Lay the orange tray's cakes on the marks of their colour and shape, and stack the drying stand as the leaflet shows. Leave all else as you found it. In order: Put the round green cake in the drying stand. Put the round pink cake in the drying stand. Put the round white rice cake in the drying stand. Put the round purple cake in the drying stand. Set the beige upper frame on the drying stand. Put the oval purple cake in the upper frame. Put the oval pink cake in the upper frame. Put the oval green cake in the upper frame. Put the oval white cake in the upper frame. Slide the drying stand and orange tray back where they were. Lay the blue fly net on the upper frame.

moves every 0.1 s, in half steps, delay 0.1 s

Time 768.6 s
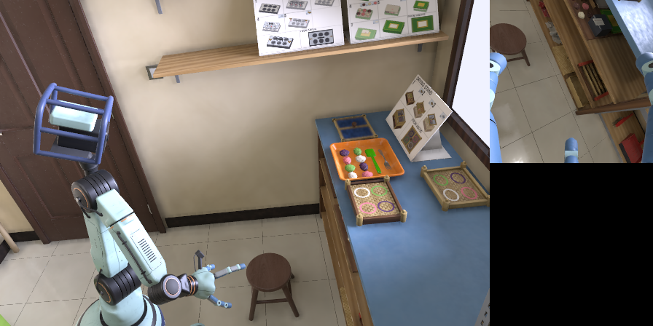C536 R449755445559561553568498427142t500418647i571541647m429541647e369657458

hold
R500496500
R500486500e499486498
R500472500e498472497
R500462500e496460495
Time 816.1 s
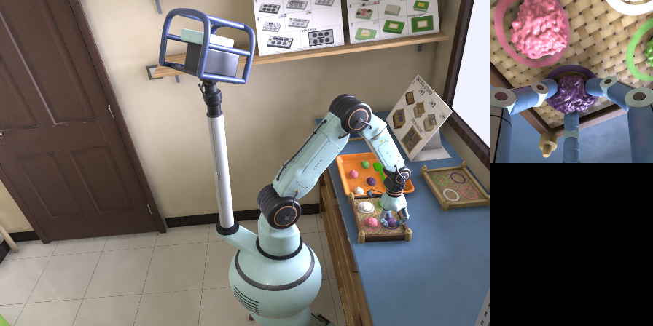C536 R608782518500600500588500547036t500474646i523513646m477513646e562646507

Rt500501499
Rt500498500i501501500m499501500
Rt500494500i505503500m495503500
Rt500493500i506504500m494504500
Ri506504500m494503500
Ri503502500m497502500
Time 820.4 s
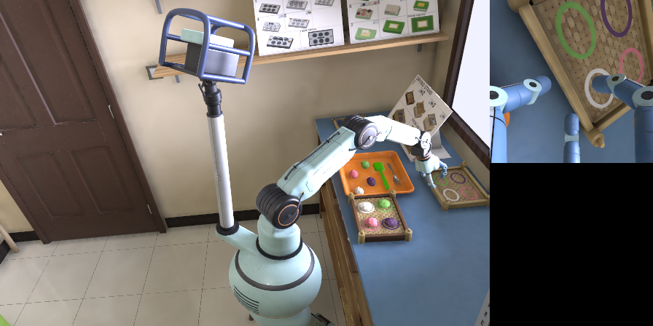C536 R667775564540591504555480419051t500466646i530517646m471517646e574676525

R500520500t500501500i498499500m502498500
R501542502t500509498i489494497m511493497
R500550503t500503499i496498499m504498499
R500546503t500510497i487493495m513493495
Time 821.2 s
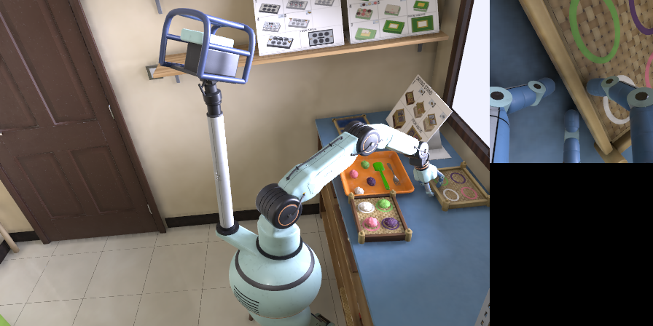C536 R667788565540591504555480419042t500470646i525514646m476515646e577684527

R500498500500502500500
hold
R500500500
Rt500505500i496498500m504497500
hold
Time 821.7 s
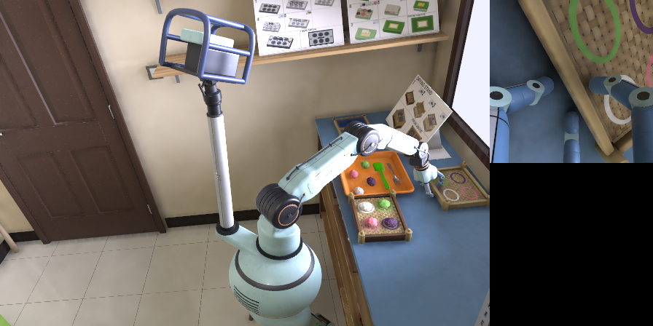C536 R667788565540591504554480418046t500469647i527515647m473516647e577684527

Rt500505500i496498500m504497500
Rt500505500i496498500m505497500
Rt500505500i496498500m505498500
Rt500505500i496498500m505498500
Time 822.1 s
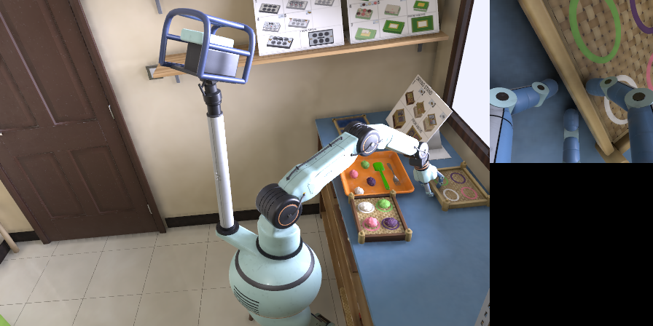C536 R667788565540591504554480418035t500475647i523513647m478513647e577684527

Rt500505500i499500500m505497500
Rt500505500m505497500
Rt500505500m505497500
Rt500505500m505497500
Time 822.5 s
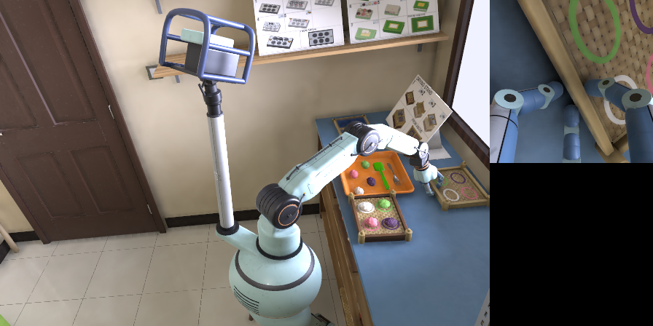C536 R667788565540591504554480418026t500482647i521513647m483510647e577684527

Rt500505500m505497500
Rt500505500m506497500
Rt500505500i500500499m506497499
Rt500505500m507497499
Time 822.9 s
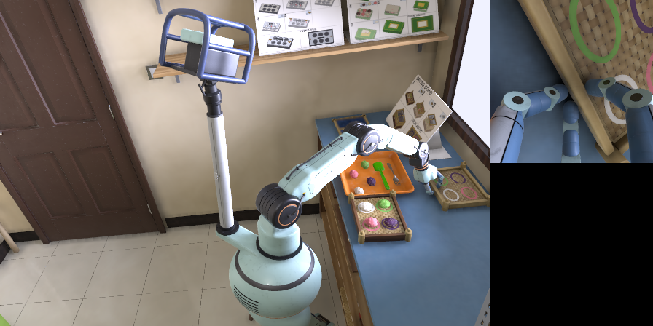C536 R667788565540591504554480418019t500488647i522513647m487506648e577684527

Rt500505500m507497499
Rt500505500m507498499
Rt500505497i493496497m508497495
Rt500513491i481488491m519491486
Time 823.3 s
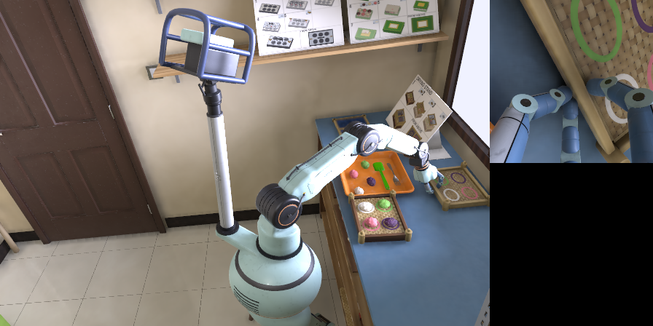C536 R667788565540591504554480418013t500493647i523514647m492503648e577684527

Rt500521484i470482482m529485475
Rm528486477
Rt500514491i478487488m522489484
hold
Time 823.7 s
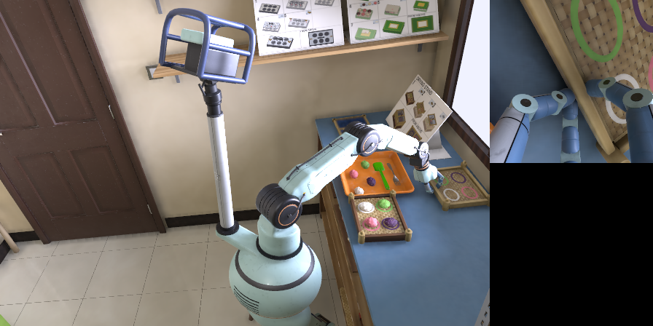C536 R667788565540592504554480418008t500496644i521513646m493502646e577685527

hold
R497480500
R494460499
R491434502t500515491i476486487m524489483
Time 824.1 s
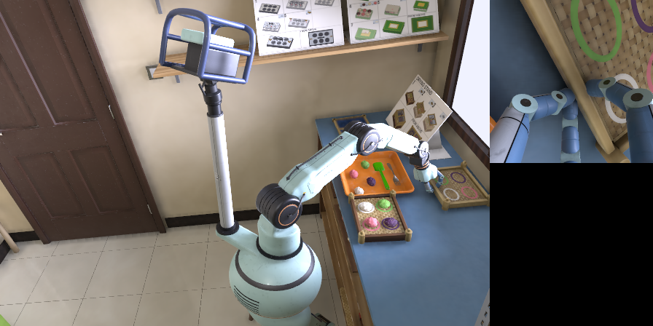C536 R667785565540592504554480418009t500496645i521513646m492502646e576684527

R484420499500498500500
R475414496498492501500t500517489i473484484m526487479
R462420493496484501500t500519487i471483481m529486476
R444438489495478504500t500520486i470482480m530485475
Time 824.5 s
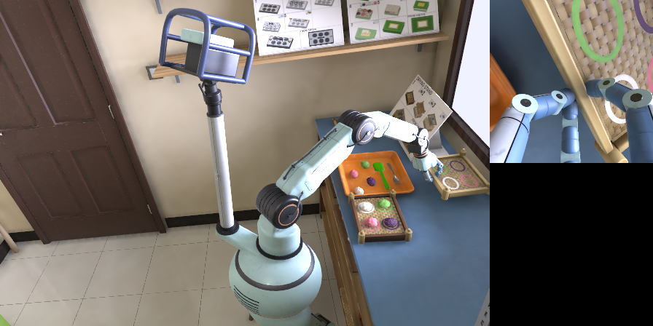C536 R662769564539592505558480421008t500495645i521513646m492502646e572671525

R429456486496472505500
R421472482496468505500
R418480481496466505500
R414486479498466504500
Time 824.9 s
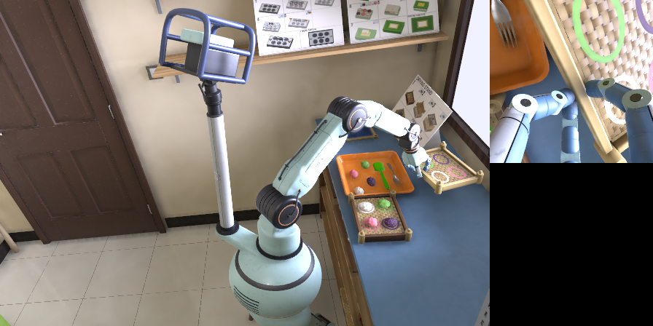C536 R647760561534593510574480436008t500496645i520513646m493502646e563655521

R414492479500466500500
R410496477502466499500
R408500477502468499500
R406504478503474498500
